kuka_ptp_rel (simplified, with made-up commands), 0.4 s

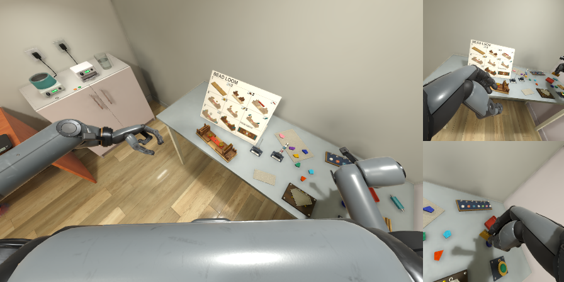R joints -38 32 17 129 1 -86 76, 284 -550 184, 0 -3 -100, 20 -98 3, 0, tips 17 41 123, 24 56 125, 6 55 124, -13 42 57. L joints -19 77 5 129 121 -47 3, 398 201 282, -32 -69 -64, -91 42 0, 34, tips 17 -21 123, 26 -72 124, 6 -72 124, -13 -41 67. Torso joints 807. Base. Camera 120 -2 729, 55 -1 -83, -2 -100 0

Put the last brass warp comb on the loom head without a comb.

R: PTP_REL {A1 4.12, A2 5.59, A3 -14.96, A4 5.38, A5 -3.07, A6 4.75, A7 -6.72}
L: GRIP(33.9)
